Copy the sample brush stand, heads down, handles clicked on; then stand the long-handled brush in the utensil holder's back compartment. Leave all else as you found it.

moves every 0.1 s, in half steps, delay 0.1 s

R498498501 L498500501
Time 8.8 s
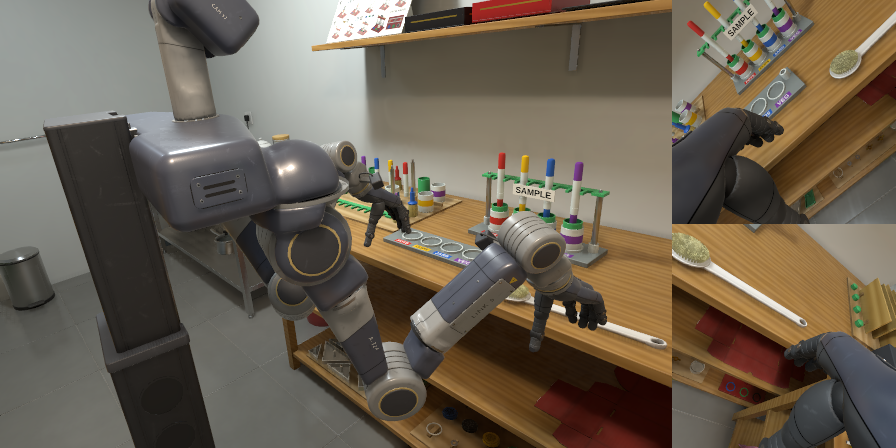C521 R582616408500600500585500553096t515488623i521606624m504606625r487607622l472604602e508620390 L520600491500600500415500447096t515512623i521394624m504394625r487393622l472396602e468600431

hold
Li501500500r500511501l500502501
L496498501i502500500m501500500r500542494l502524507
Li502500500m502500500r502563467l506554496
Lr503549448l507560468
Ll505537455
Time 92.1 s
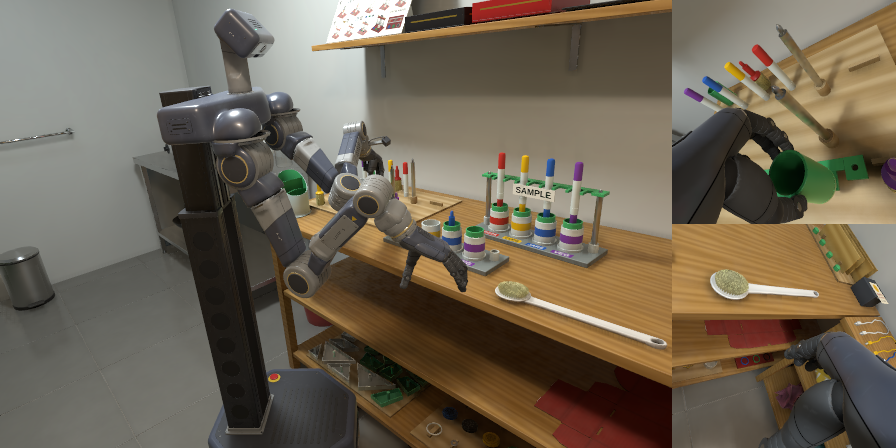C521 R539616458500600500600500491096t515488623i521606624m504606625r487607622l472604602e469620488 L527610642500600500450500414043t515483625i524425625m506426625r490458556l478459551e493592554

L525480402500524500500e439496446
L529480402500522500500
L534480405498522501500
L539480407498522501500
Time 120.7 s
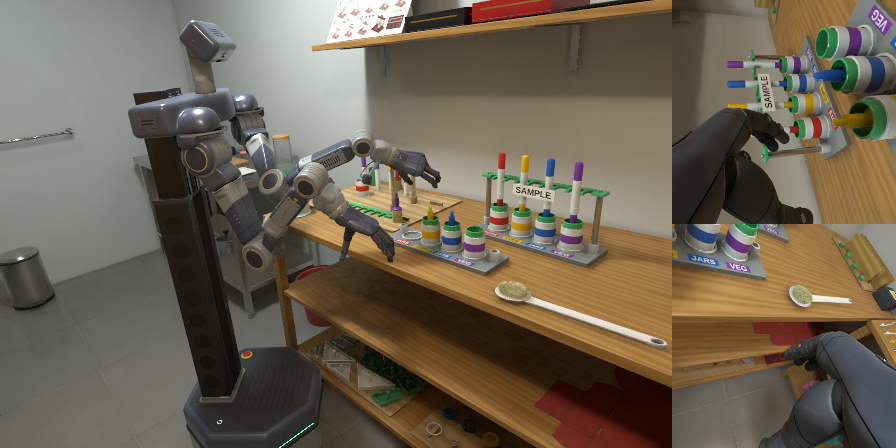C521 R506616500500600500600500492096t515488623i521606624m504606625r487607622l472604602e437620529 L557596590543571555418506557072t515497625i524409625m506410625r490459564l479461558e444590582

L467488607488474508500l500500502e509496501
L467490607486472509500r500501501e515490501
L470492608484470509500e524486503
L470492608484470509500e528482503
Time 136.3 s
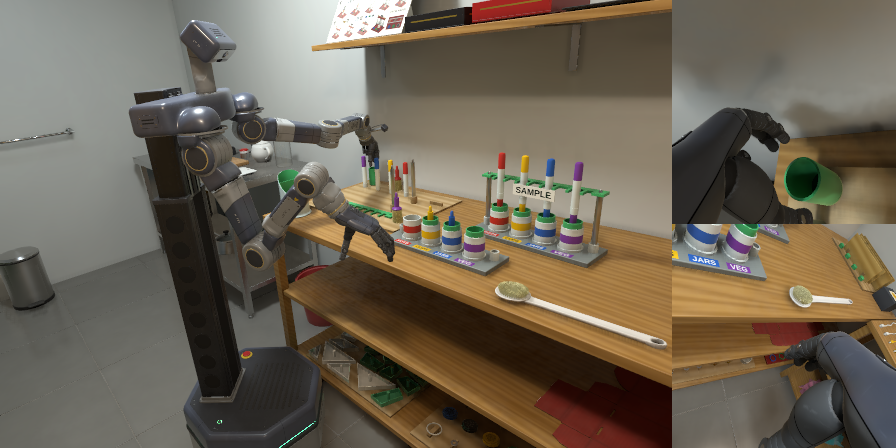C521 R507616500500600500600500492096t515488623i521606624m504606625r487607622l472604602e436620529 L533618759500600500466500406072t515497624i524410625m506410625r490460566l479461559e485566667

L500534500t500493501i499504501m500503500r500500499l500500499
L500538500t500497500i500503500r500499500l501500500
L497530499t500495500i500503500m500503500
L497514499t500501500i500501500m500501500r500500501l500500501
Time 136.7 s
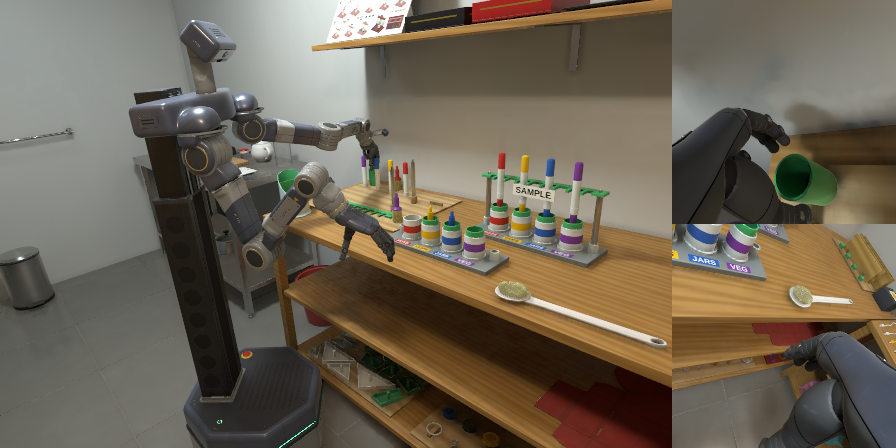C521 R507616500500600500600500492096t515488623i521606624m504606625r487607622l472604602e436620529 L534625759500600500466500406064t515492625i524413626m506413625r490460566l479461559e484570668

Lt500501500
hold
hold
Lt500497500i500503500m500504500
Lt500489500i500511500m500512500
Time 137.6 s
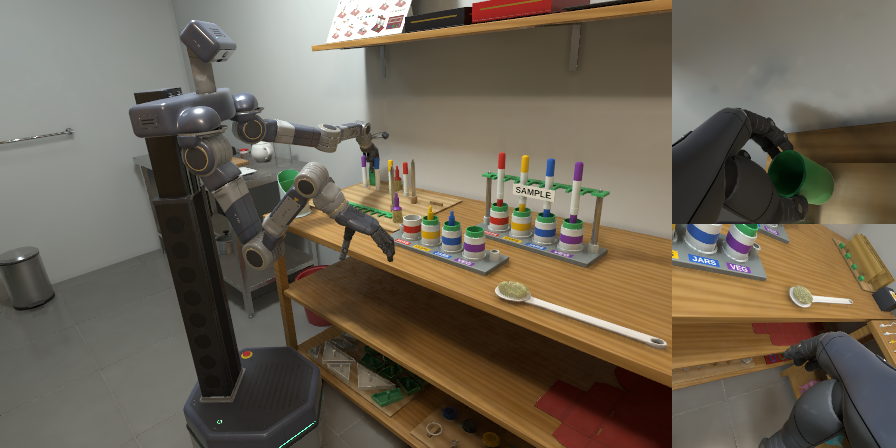C521 R507616500500600500600500492096t515488623i521606624m504606625r487607622l472604602e436620529 L534626759500600500466500406045t515485625i524426626m506425626r490460566l478461560e484570668

Lt501488498i499503499m500504498r500500497l501500498
Lt501481497i499505499m500507498l501500497
L497494499t501482497i499507499m500508498r500500497
L497472499t501482497i499510498m500510498r500500497l501500497
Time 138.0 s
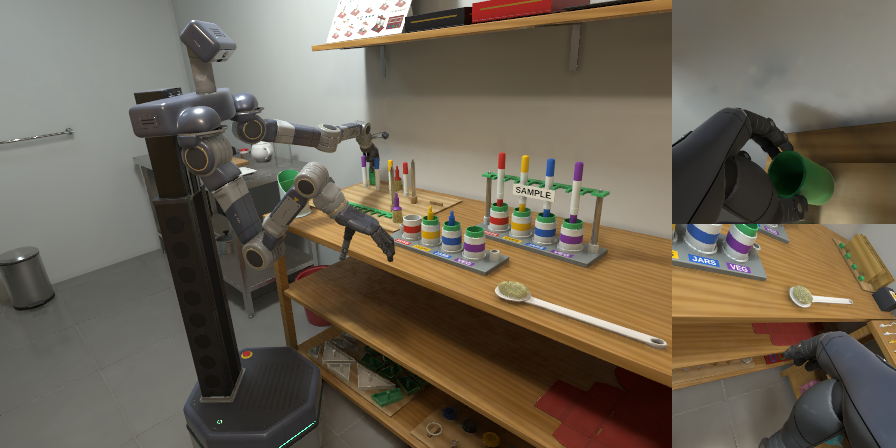C521 R507616500500600500600500492096t515488623i521606624m504606625r487607622l472604602e436620529 L534626759500600500466500406044t515483624i523425626m506425625r490460564l479461557e484570668

L497442499r500500497e511468494
L497416497500502500500r500500497l501500498
L497400497500504500500r500500497l500500498
L497390499500506500500
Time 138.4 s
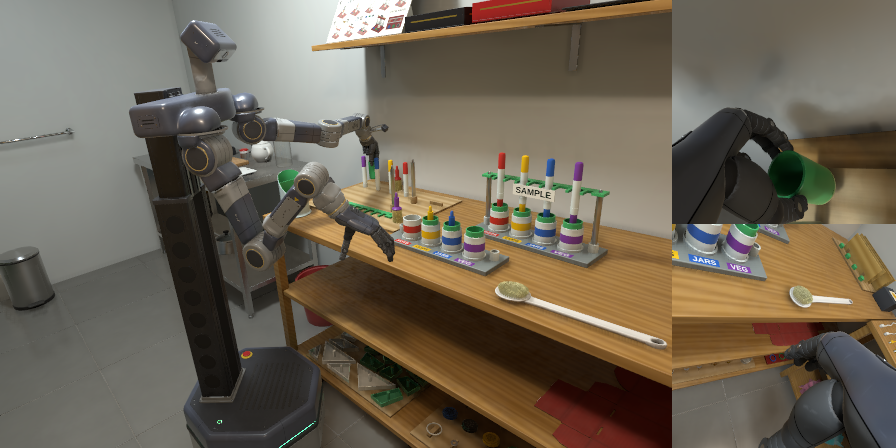C521 R507616500500600500600500492096t515488623i521606624m504606625r487607622l472604602e437620529 L533613759500600500465500406043t515484624i523426625m506425625r491460560l480461555e486562666

L496390495500508500500r499499497l500499498
L493396483500510500500e509444489
L490404463500512500500e515448468
L485424435500512500500r500499499l500499499e520464437
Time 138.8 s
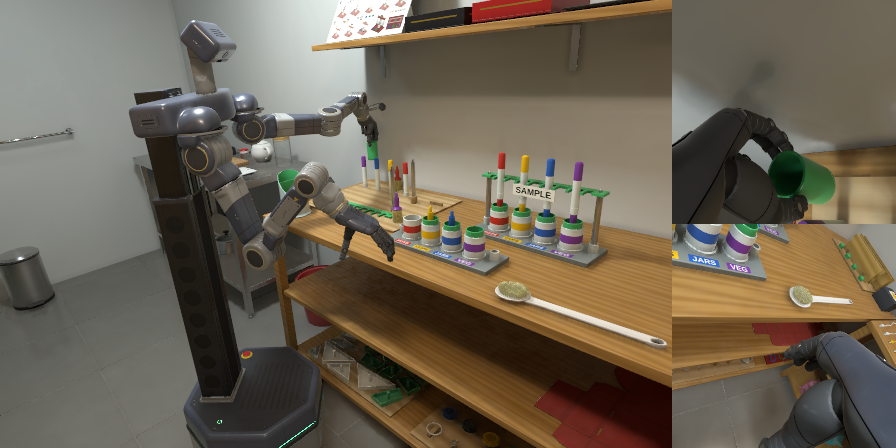C521 R507616500500600500600500492096t515488623i521606624m504606625r487607622l472604602e436619529 L533590757500600500459500409043t515484624i523426625m506425625r490459557l479460552e488550663

L482450411500514500500e522476411
L478474398500516500500
L476488394498516501500r500498499l500499499
L476500394498514501500
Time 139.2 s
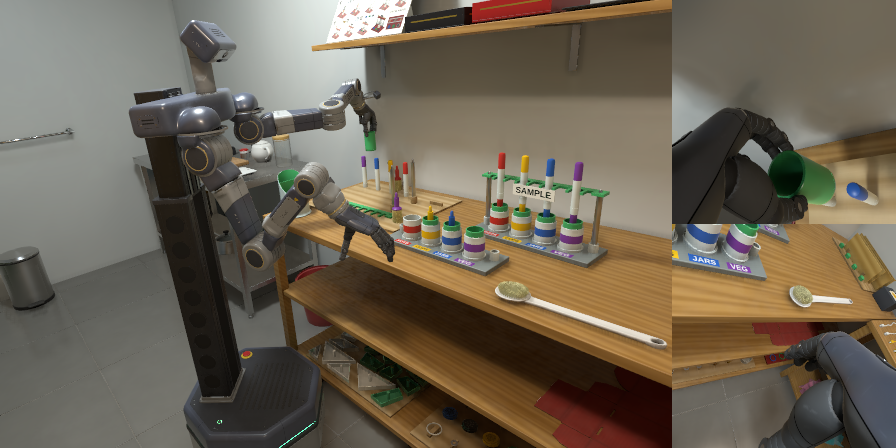C521 R507616500500600500600500492096t515488623i521606624m504606625r487607622l472604602e437620529 L529581738501600500449501414043t515484624i523426625m506425625r490459557l479459551e492547642

L476506394501514502500e496506403
Re500500500 L476508394501516502500e489506401
L478510394498516501500e483510407
L480510393498514501500e476512405
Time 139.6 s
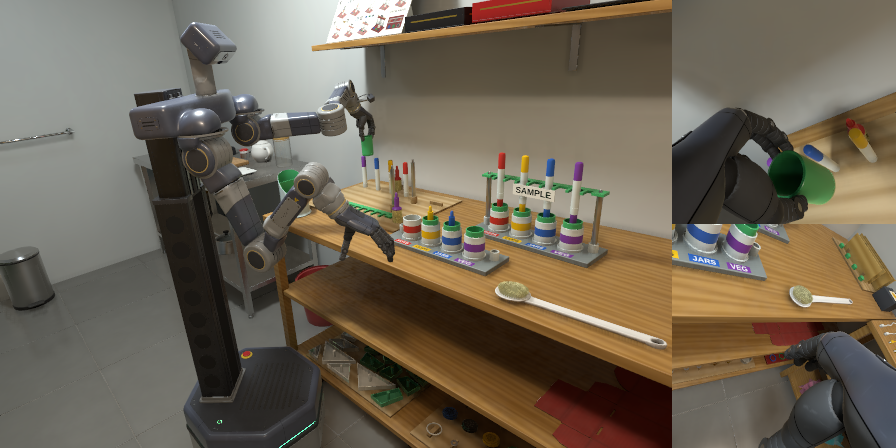C521 R507616500500600500600500492096t515488623i521606624m504606625r487607622l472604602e437620528 L524582715501600500440500420043t515484624i523426625m506425625r490457556l478458551e489549620

L483512394501514502500e468514407
L487508395500516500500e461514412
L491510394498516501500e456518415
L497510394498514501500e449516420
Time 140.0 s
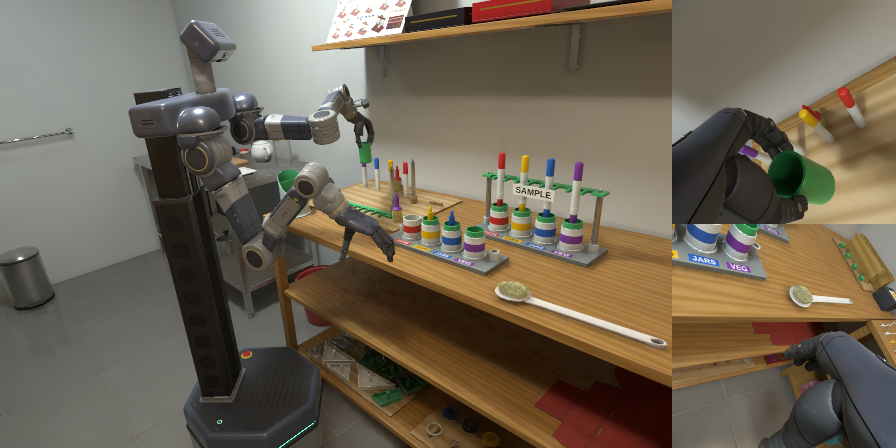C521 R506616500500600500600500492096t515488623i521606624m504606625r487607622l472604602e437620529 L521584691501600500431501428043t515484624i523426625m506425625r490457556l478458551e480552600

Re500498500 L502510394501514502500e444516424
L506510395500516500500e439518429
L511510396498516501500e440520437
L515508396498516501500e441516448
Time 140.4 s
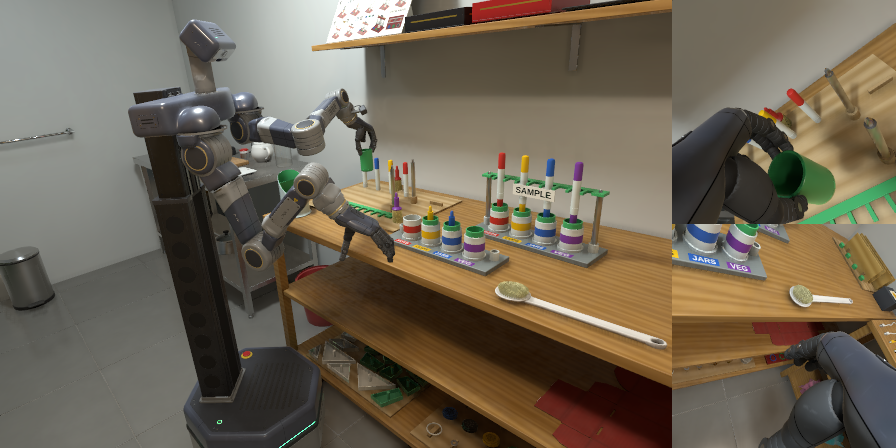C521 R506616500500600500600500492096t515488623i521606624m504606625r487607622l472604602e436619529 L521587668501600500423501436043t515484624i523426625m506425625r490457556l478458551e467556584

L519510397498514501500e441522454
L524508400500514500500e443516460
L529510400500516500500
L531510402498516501500
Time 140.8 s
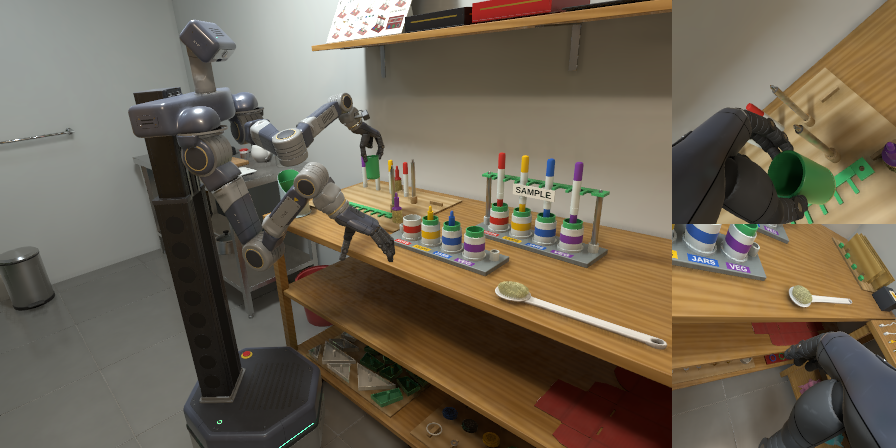C521 R506616500500600500600500492096t515488623i521606624m504606625r487607622l472604602e437620528 L526589645500600500416500445043t515484624i523426625m506425625r490457556l478458551e454560576

L536508402498516501500
L538508404500514500500e473506488
L541510405500514500500e480504492
L541510405497514499500e488506495
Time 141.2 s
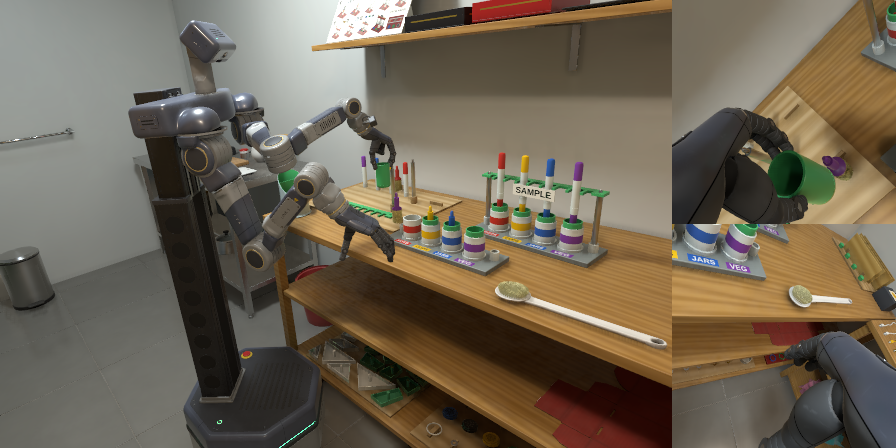C521 R507616500500600500600500492096t515488623i521606624m504606625r487607622l472604602e436619529 L534591623500600500411500455043t515484624i523426625m506425625r490457556l478458551e448562573

L541510405497512499500e495502497
L541510405500510500500e500502500
L541514407500508500500e506508504
L538526414499506498500e508510506
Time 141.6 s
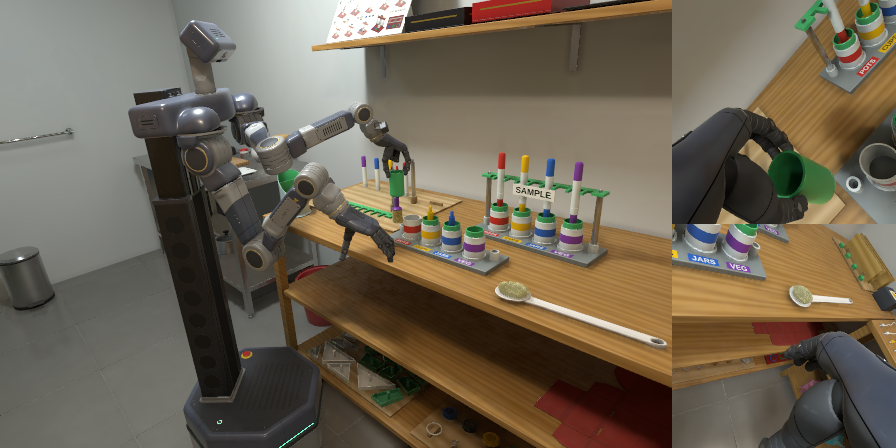C521 R506616500500600500600500492096t515488623i521606624m504606625r487607622l472604602e437620529 L544594601499600500407500463043t515484624i523426625m506425625r490457556l478458551e447563573

L531536427499504498500
L522538451
L511536475
L502522493
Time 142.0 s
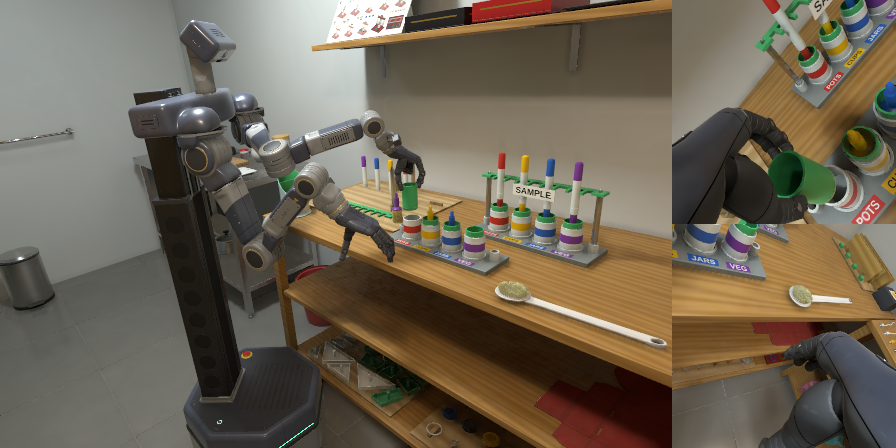C521 R507616500500600500600500492096t515488623i521606624m504606625r487607622l472604602e437620529 L550602587500600500406500465043t515484624i524426625m506425625r490457556l478458551e448567574

L498506501
hold
hold
hold
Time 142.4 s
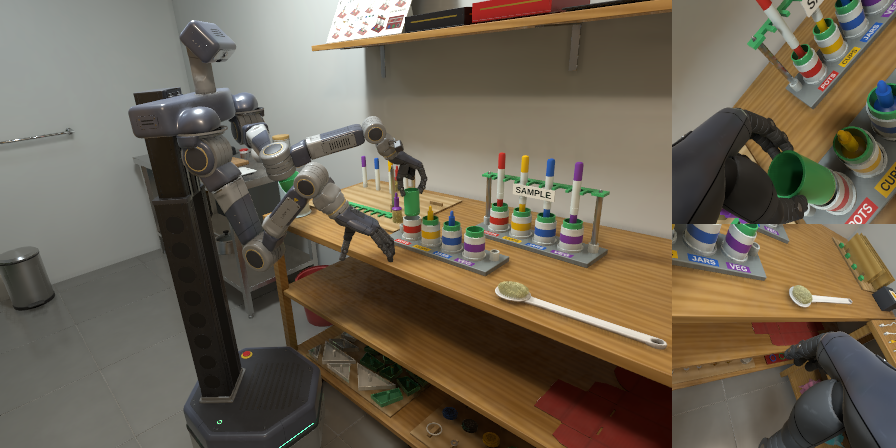C521 R506616500500600500600500492096t515488623i521606624m504606625r487607622l472604602e437620529 L550604586500600500406500465043t515484624i523426625m506425625r490457556l478458551e448568574

hold
L498500507
hold
hold
L499498503
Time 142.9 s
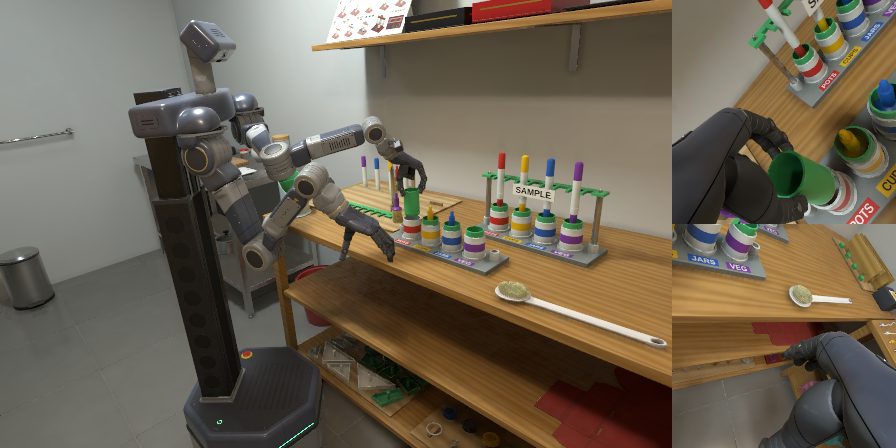C521 R506616500500600500600500492096t515488623i521606624m504606625r487607622l472604602e437620529 L550604587500600500406500465043t515484624i523426625m506425625r490457556l478458551e448568574

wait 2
L498504501503502501500
L498514501506502500500
L496518501506500500500
L496518501
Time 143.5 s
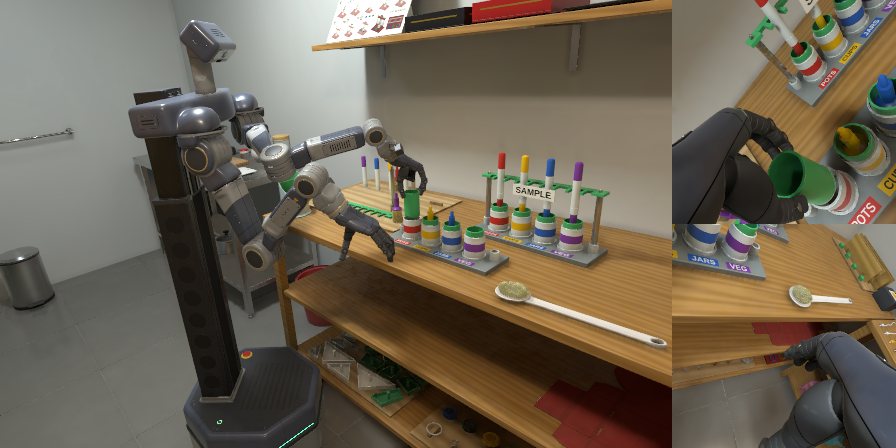C521 R506616500500600500600500492096t515488623i521606624m504606625r487607622l472604602e437620529 L550607587500600503406501466043t515484624i523426625m506425625r490457556l478458551e448570575

L498522501
L499530503
L499536503e499514504
L497548503t500481497i500508499m500509497e497518505
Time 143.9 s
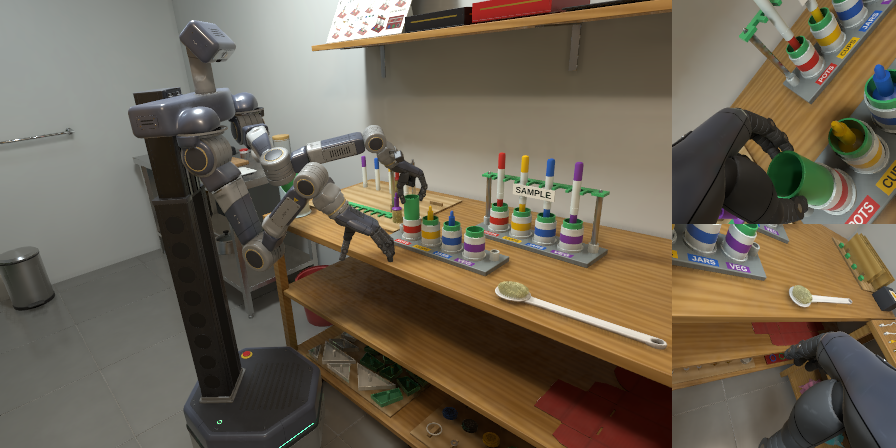C521 R506616500500600500600500492096t515488623i521606624m504606625r487607622l472604602e437620529 L550611587501600503406502466043t515484624i523427625m506426625r490457556l478458551e448572575

L497558503e496524508
L497558503e497526509
L497548503e496522508
L495544504
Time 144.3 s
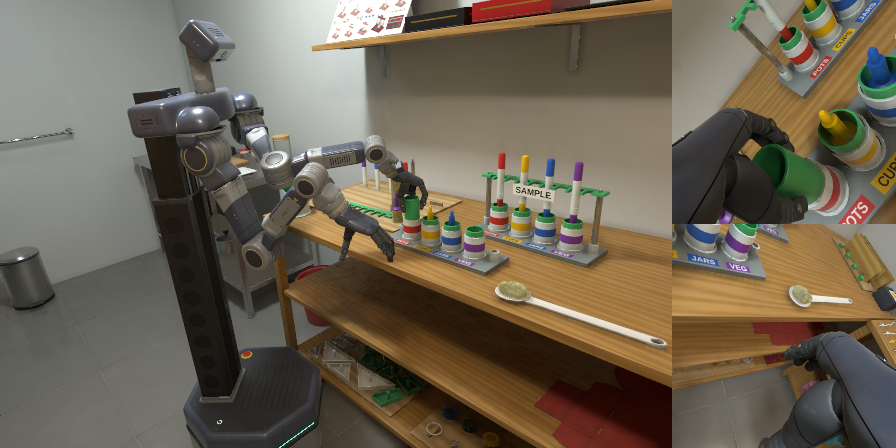C521 R506616500500600500600500492096t515488623i521606624m504606625r487607622l472604602e436620529 L551618587501600504406503466043t515485624i524428625m507427624r490457556l478458551e447575576

L495540504
Lt502481497i498508498m499509498
hold
hold
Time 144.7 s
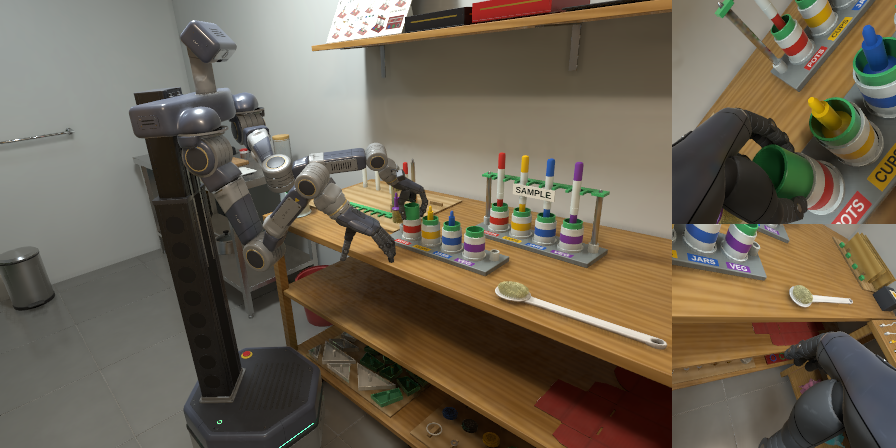C521 R507616500500600500600500492096t515488623i521606624m504606625r487607622l472604602e437620529 L550624587500600504406501466043t515484624i524427625m506426625r490457556l478458551e447578577

hold
hold
L500498500504500501500
L499496498508500499500
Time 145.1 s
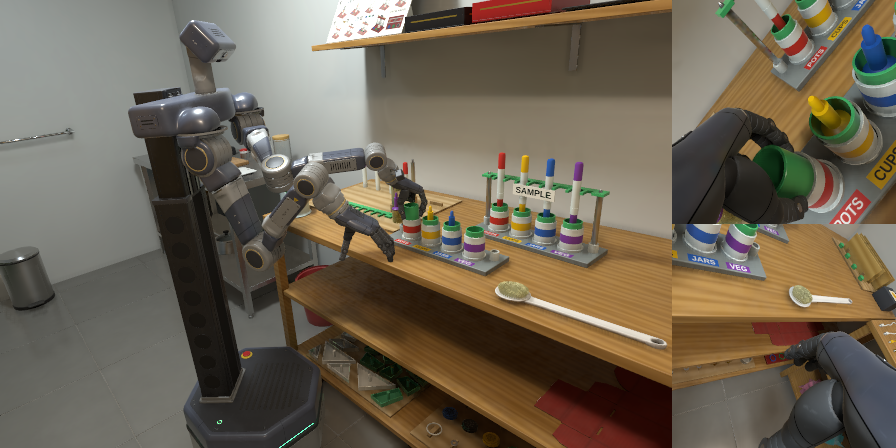C521 R506616500500600500600500492096t515488623i521606624m504606625r487607622l472604602e437620529 L550623587499600505406501466043t515484624i524427625m506426625r490457556l478458551e447578577

L497494499506500500500
L497492499
L498488501t500482497
L499486503
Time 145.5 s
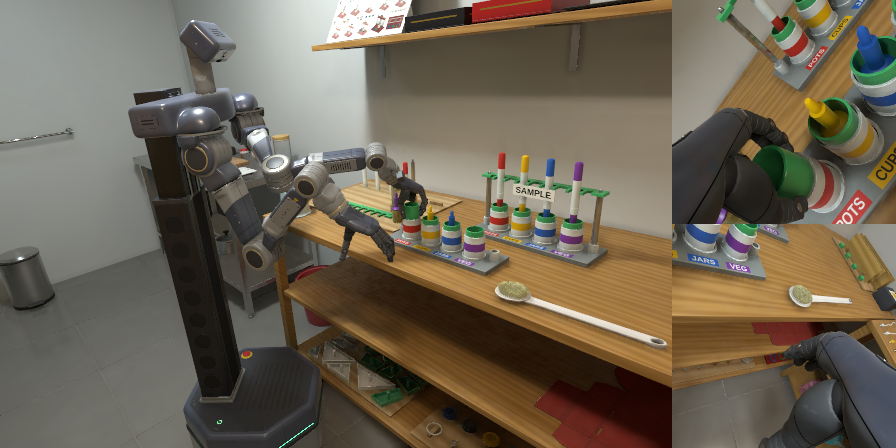C521 R506616500500600500600500492096t515488623i521606624m504606625r487607622l472604602e437620529 L550622586499600508406502466043t515484624i524427625m506426625r490457556l478458551e447578577

L499490503
hold
L497498503
hold
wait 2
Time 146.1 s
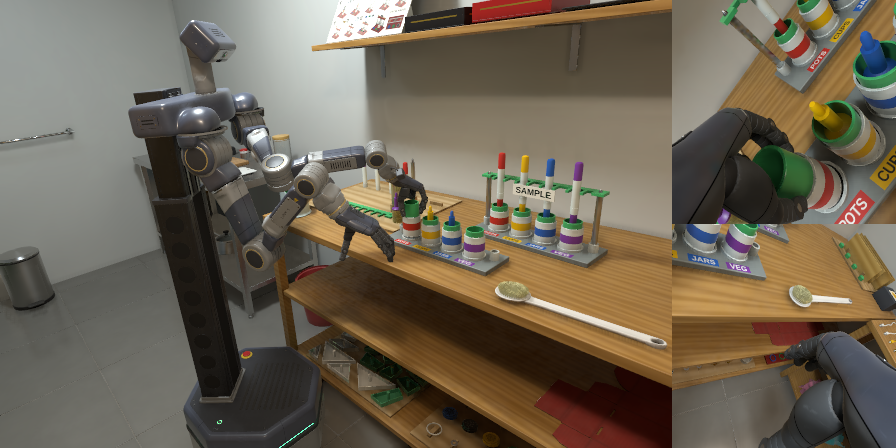C521 R506616500500600500600500492096t515488623i521606624m504606625r487607622l472604602e437620529 L550621586499600508406502466043t515484624i524427625m506426625r490457556l478458551e447577577

L499502503
L499506503
L497508503
L496510501
hold
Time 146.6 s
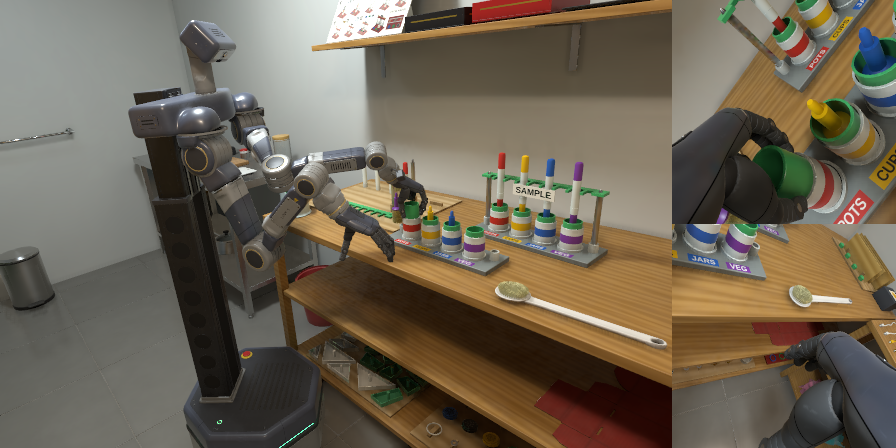C521 R507616500500600500600500492096t515488623i521606624m504606625r487607622l472604602e437620529 L550623586499600508406502466043t515484624i524427625m506426625r490457556l478458551e447578577

hold
Lt500483497i500507499
Lt500493499i500503499m500504499
Lt500501500i500499500m500499500
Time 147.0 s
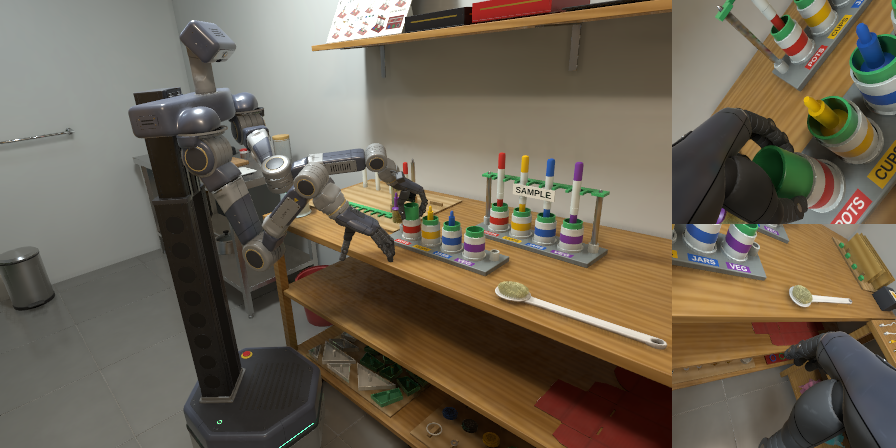C521 R506616500500600500600500492096t515488623i521606624m504606625r487607622l472604602e437620529 L550623586499600508406502466043t515484624i524427625m506426625r490457556l478458551e447578577

L499496503t500502500i499498500m500498500
Lt500503500i499497500m500497500
Lt500503500i500496500m500496500
L497498503t500505500i500493500m500494500r500501502l500501501
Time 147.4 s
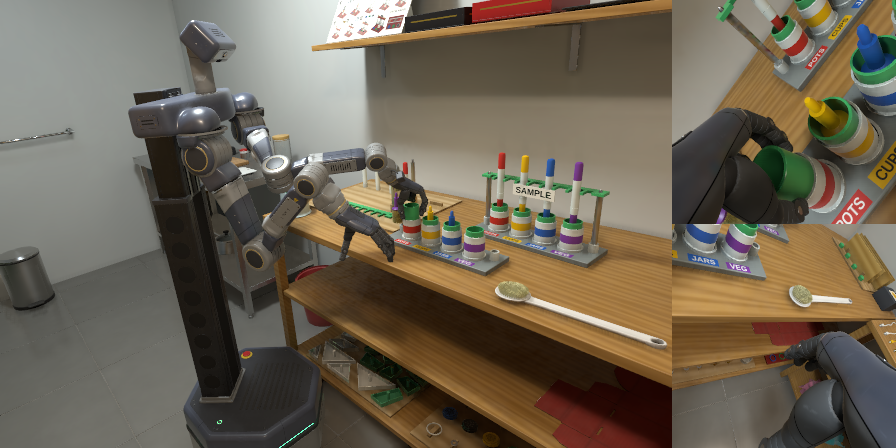C521 R506616500500600500600500492096t515488623i521606624m504606625r487607622l472604602e437620529 L550623586499600508406502466050t515488624i523423625m506422625r490457556l478458551e447578577

Lt500503500i500493500m500495500r500502506l501502505
Lt500501500r500501504l500501504
Lm500498500r500503504l500500504
L499496503r500502504l500501504
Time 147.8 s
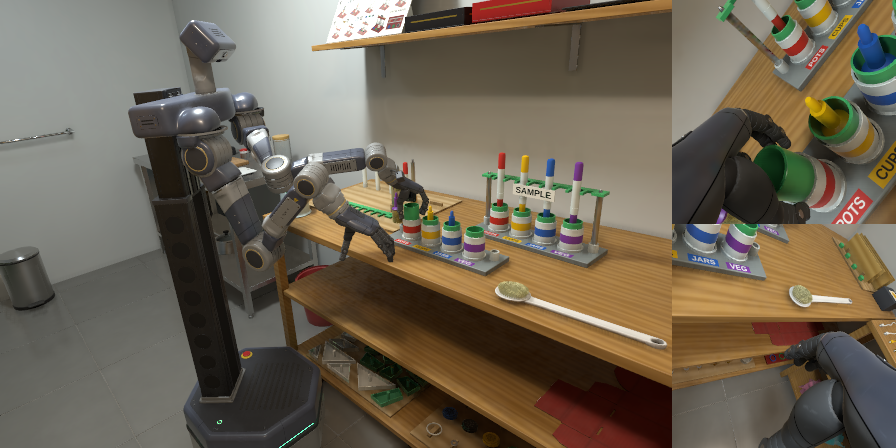C521 R506616500500600500600500492096t515488623i521606624m504606625r487607622l472604602e437620529 L550623586499600508406502466059t515490624i523417625m506417625r490459561l478460555e447578577

L499486504496500499500l501501504
L498474507489500499500
L498470507489500499500r500499502
L498474507491500499500l500500501e504480494
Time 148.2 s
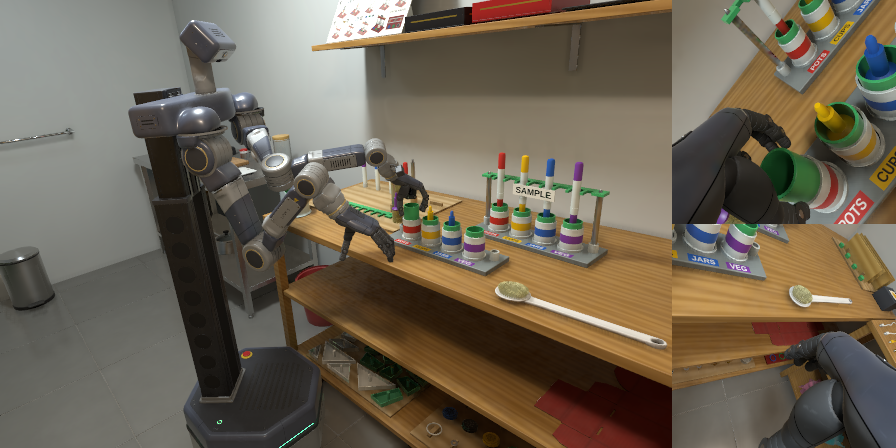C521 R506616500500600500600500492096t515488623i521606624m504606625r487607622l472604602e437620529 L550619587500600502406500466059t515490624i523417625m506417625r490460565l479461559e447576576

L497484505e503484495
hold
hold
hold
Lt500491500i500509500m500508500
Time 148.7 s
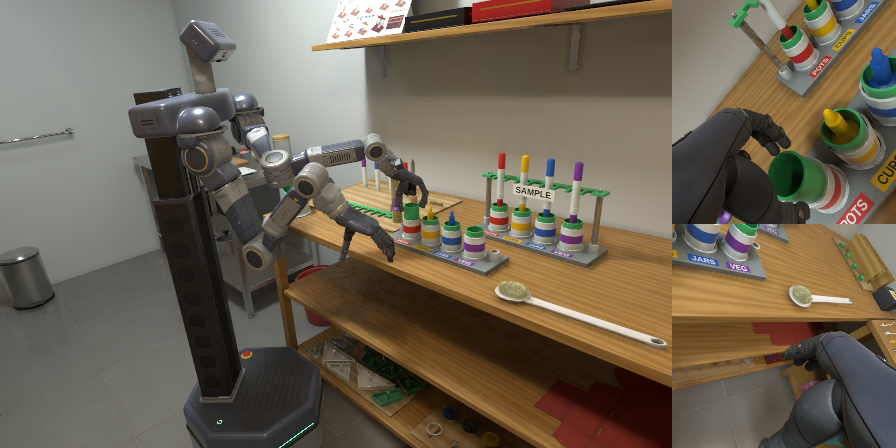C521 R506616500500600500600500492096t515488623i521606624m504606625r487607622l472604602e437620529 L550617587500600500406500466059t515490624i523417625m506416625r490460566l479461560e447574575

Lt500488500i500512500m500512500
Lt500489500i500511500m500512500
Lt501497500i501500500m500499500
L499502503t501489498i500501499m500500499r500500498l500500498
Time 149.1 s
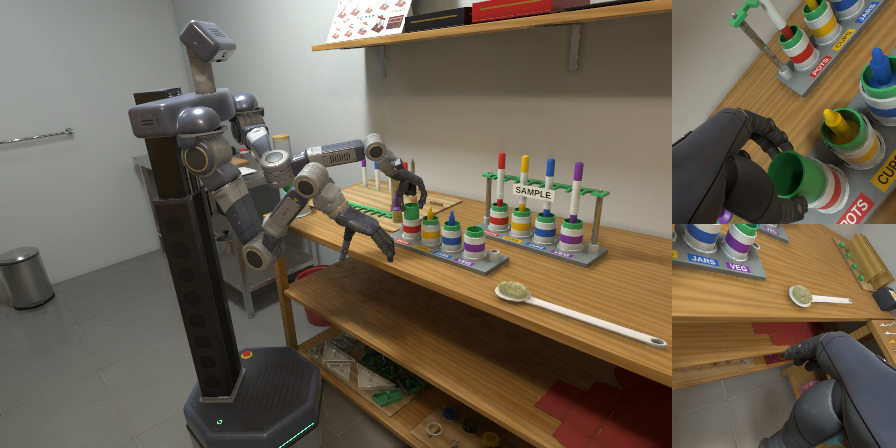C521 R506616500500600500600500492096t515488623i521606624m504606625r487607622l472604602e437620529 L550617587500600500406500466045t515485625i524425625m506425626r490460566l479461560e447574575

L499504503t501482497i499504499m500504498r500500497l501500497
L499506503t501484497i499507499m500507498
Lt501484497i499511499m500510498r500500497l501499497
Lr500500497
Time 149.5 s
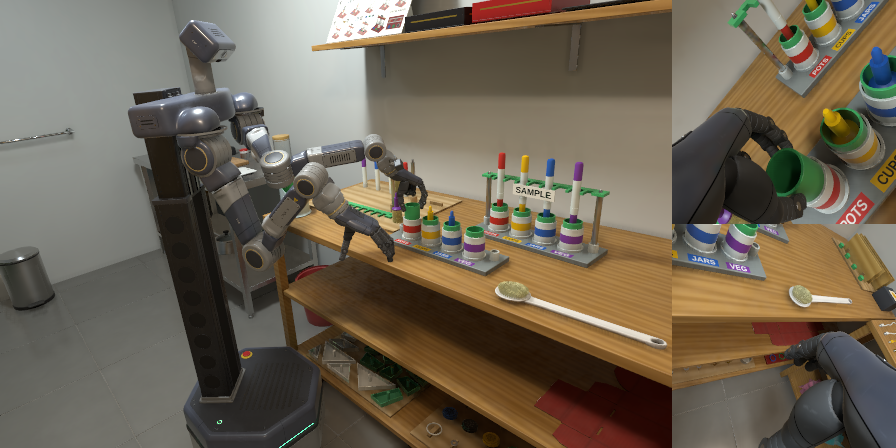C521 R506616500500600500600500492096t515488623i521606624m504606625r487607622l472604602e437620529 L550617587500600500406500466043t515482624i524424625m506424625r491460562l479460556e447574576

L499506503t501483497l500500498
Li499508499r499500497l500500498
hold
Lt502482497m500507499r500499497l500499498
L498504501503500501500
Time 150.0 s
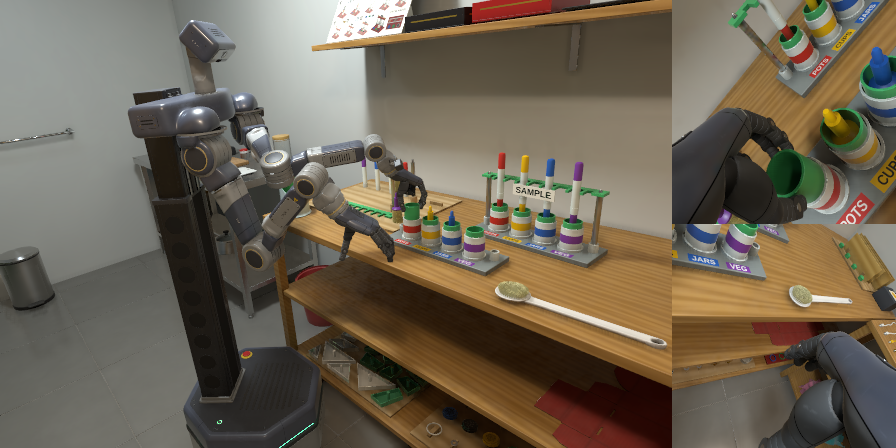C521 R506616500500600500600500492096t515488623i521606624m504606625r487607622l472604602e437620529 L550617587500600500406500466043t515483624i524425625m506425625r490460559l479460553e447574576

L498506501506500500500
L497506499506500498500r499499499l500499498
L497506499503500501500
L501506502500500506500
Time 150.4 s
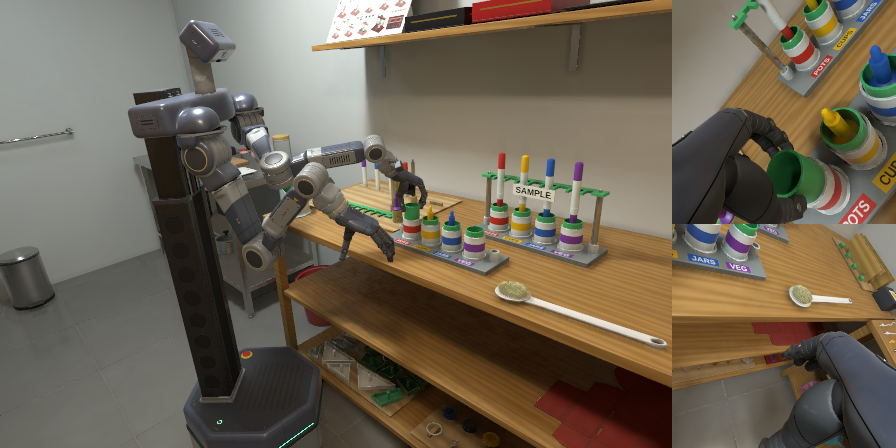C521 R506616500500600500600500492096t515488623i521606624m504606625r487607622l472604602e437620529 L550617587501600504406502466043t515483624i524425625m506425625r490459557l478459551e447575576

L499506504497500503500m500508498r500498499
L495506504496500495500
L492506502498500492500
L496506501500500500500
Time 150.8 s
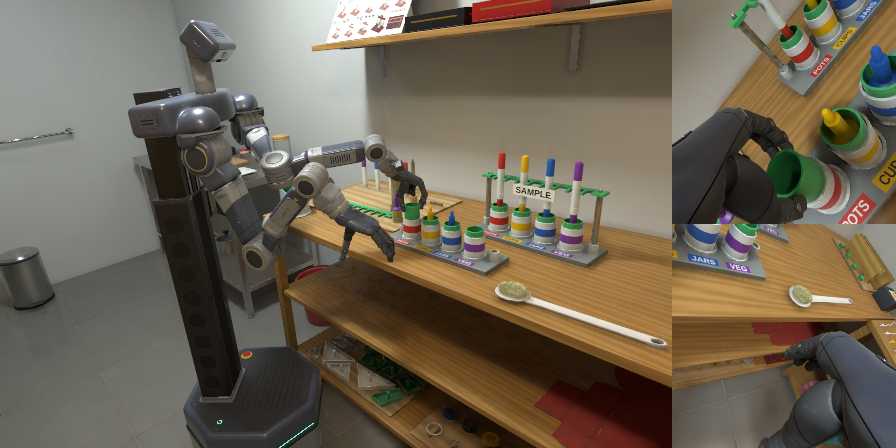C521 R506616500500600500600500492096t515488623i521606624m504606625r487607622l472604602e437620529 L550617587502600502406502466043t515483624i524425625m506425625r490457556l478458551e446576576

L501506502
L501504504499500504500
L499506503499500503500
hold
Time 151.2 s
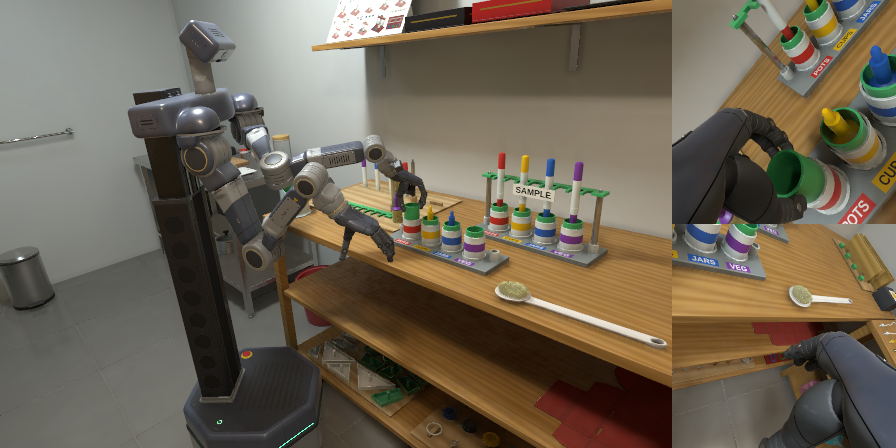C521 R506616500500600500600500492096t515488623i521606624m504606625r487607622l472604602e437620529 L550617587500600502406501466043t515483624i524425625m506425625r490457556l478458551e447575576

hold
hold
L499506503
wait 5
Lt503474494i498512498m500511497
L499510503t503471493i498514497m500513496
L498512501t504469492i498515497m500514496
L496512501
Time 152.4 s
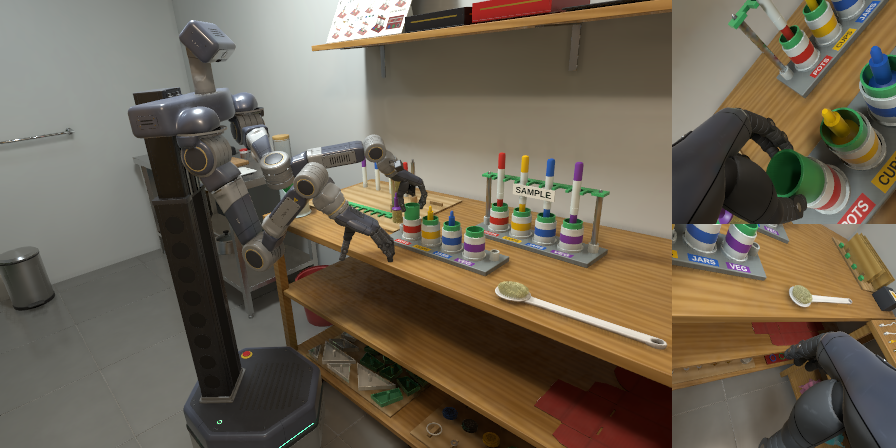C521 R506616500500600500600500492096t515488623i521606624m504606625r487607622l472604602e437620529 L550617587501600502406501466042t515483624i523426625m506425625r490457556l478458551e447575576

L499512503502504499500
L499514503503514501500
L498514501501522502500
L498514501498524501500
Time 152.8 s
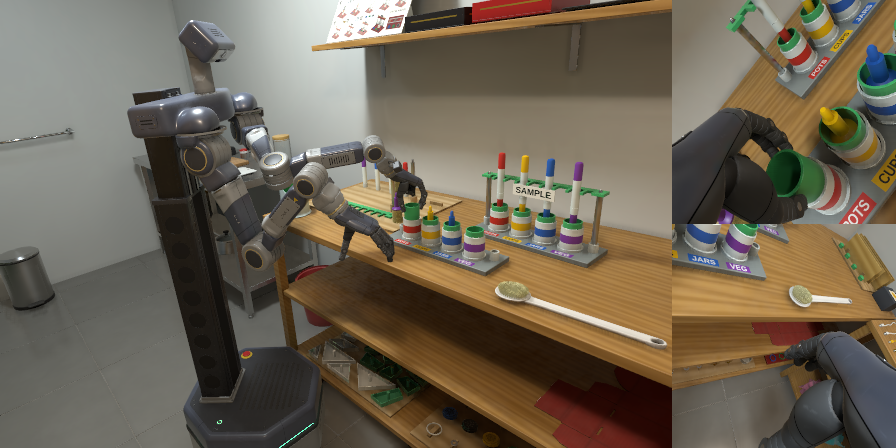C521 R506616500500600500600500492096t515488623i521606624m504606625r487607622l472604602e437620529 L550617587501600503404502472042t517483624i523426625m506426625r490457556l478458551e447575576

L498516501498524501500t500470492m500512497
L498514501501524502500
L497514499501524502500
L497516499501522502500t496470492i500515497
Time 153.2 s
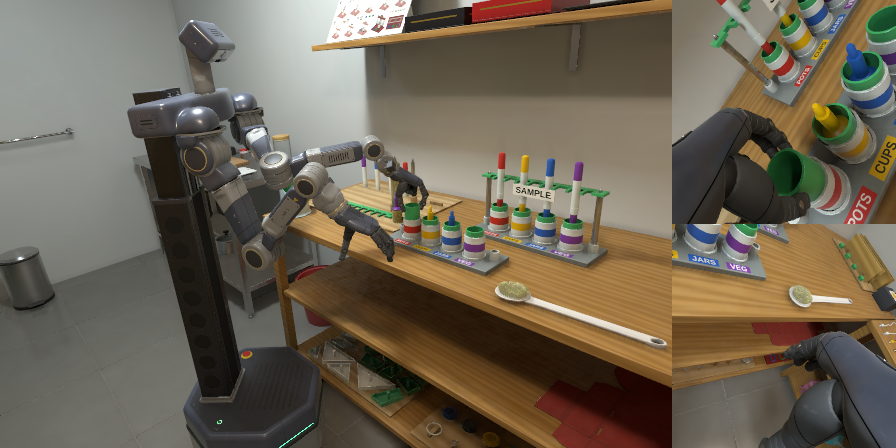C521 R506616500500600500600500492096t515488623i521606624m504606625r487607622l472604602e437620529 L550618587502600503401502488042t519483624i522425625m505426625r490457556l478458551e447575576

L496516501501516502500
hold
L496500501t502470492m500514495
L496504501
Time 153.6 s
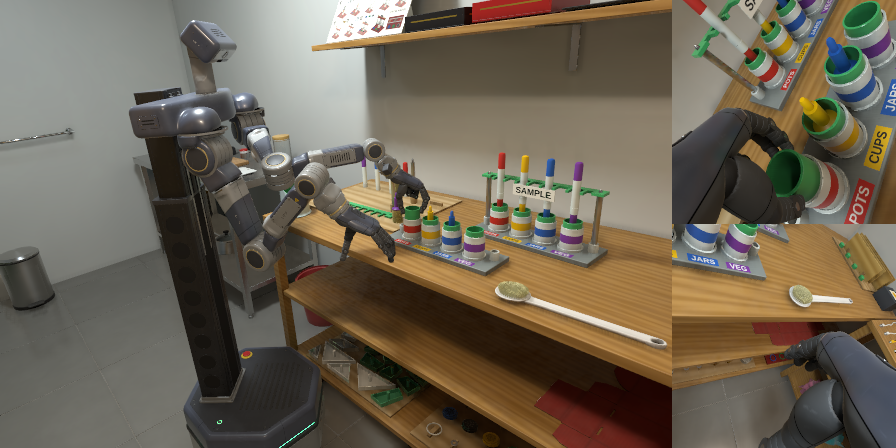C521 R507616500500600500600500492096t515488623i521606624m504606625r487607622l472604602e437620528 L550620587501600503400501497042t513482624i524426625m506424625r490457556l478458551e447576576

L498506501t504471492m500515495
L499508503
L499506503
L499506503
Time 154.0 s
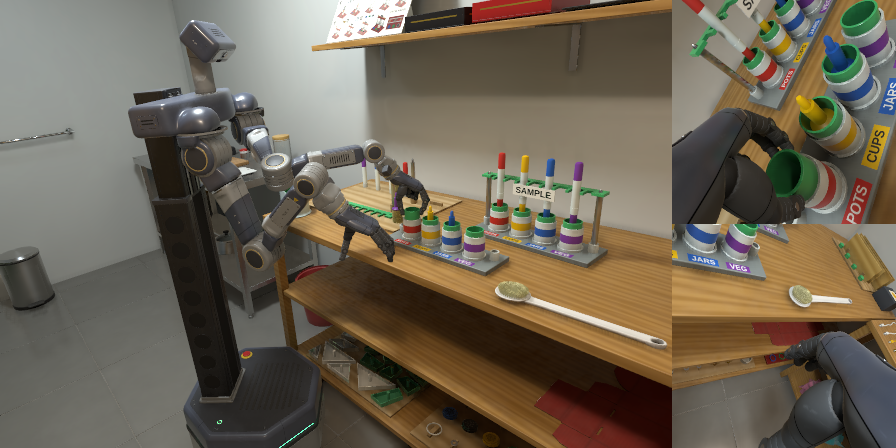C521 R507616500500600500600500492096t515488623i521606624m504606625r487607622l472604602e437620529 L550622587501600503400501497042t513482624i524426625m506424625r490457556l478458551e447577576

L499506503t505471493
hold
hold
hold
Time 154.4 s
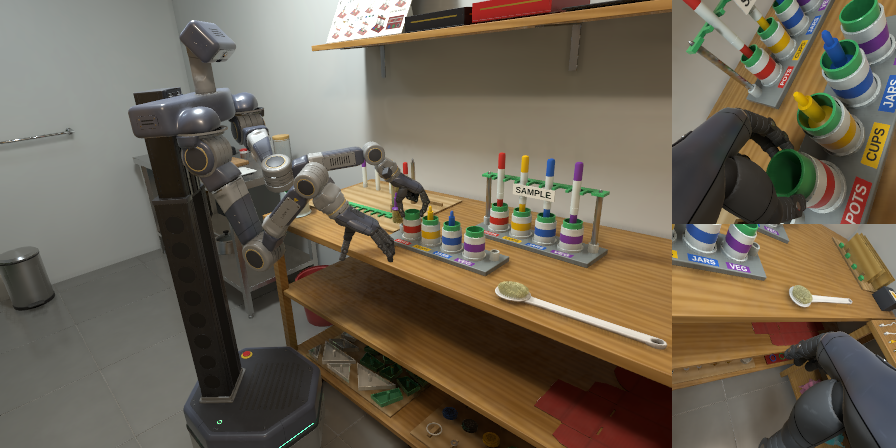C521 R506616500500600500600500492096t515488623i521606624m504606625r487607622l472604602e437620529 L550623587501600503400501497042t515482624i524426625m506425625r490457556l478458551e447577577

L496502501t503473493i498514497m500513496
L496504501t502476494i498513497m500511497
L499506503t502477495i498512497
L499504503t502478496i498511498m500510498
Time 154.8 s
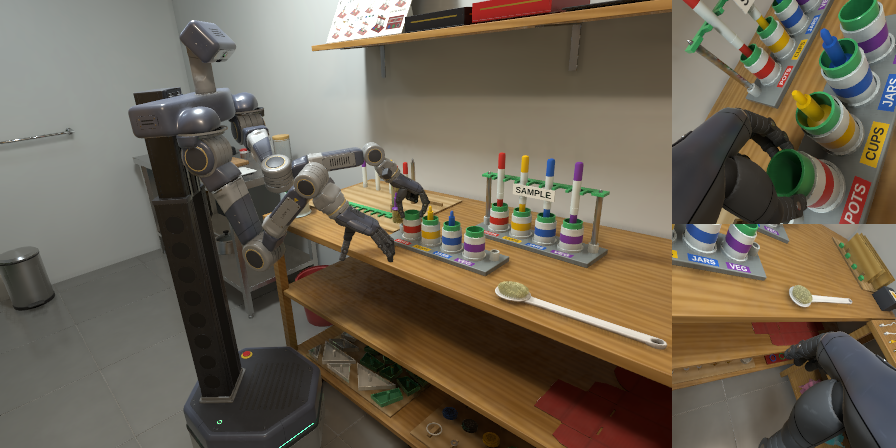C521 R506616500500600500600500492096t515488623i521606624m504606625r487607622l472604602e437620529 L550624587501600503400501497042t515483624i524426625m506425625r490457556l478458551e446578577

Lt502481497i498509498m500508498
hold
hold
Lt501490498i500505499m500504499
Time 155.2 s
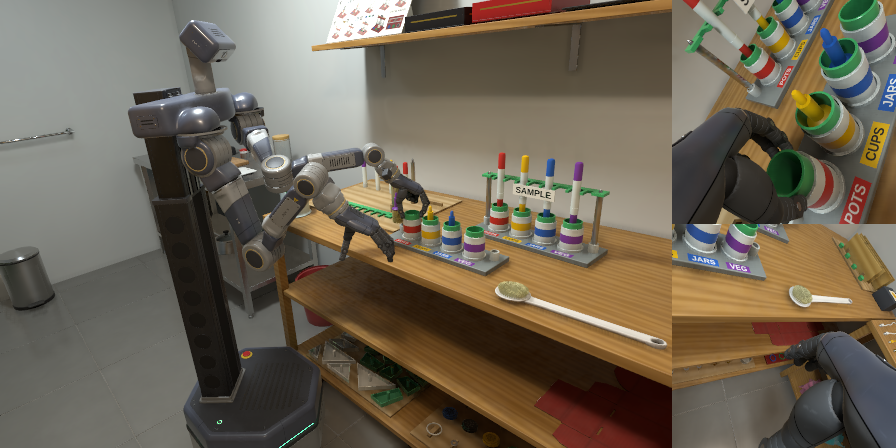C521 R506616500500600500600500492096t515488623i521606624m504606625r487607622l472604602e437620529 L550624587502600503400502497043t515483625i523426625m506425625r490457556l478458551e446578577

Lt500499500i501500500m500500501
L497500503t500501500i500499500m500498500
Lt500502500i500497500m500497500
L498500501t500503500i499496500m500496500
